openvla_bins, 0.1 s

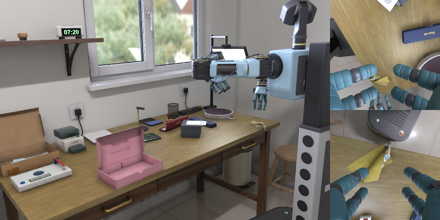R 601 -14 1881, -8 100 3, -57 -2 -82, 53, tips 19 -33 131, 19 37 132, -19 37 132, -19 -37 132. L 326 -95 1744, 19 90 40, -43 -29 86, 19, tips 19 18 108, 19 -18 108, -19 -18 108, -19 16 108. Base. Camera 584, -3 -97 -25

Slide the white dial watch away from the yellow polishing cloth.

132 129 131 122 130 132 75 128 131 128 128 125 128 128 125 128 128 132 128 139 133 131 128 142 134 47 128 128 128 128 129 128 128 129 128 128 128 128 128 128 128
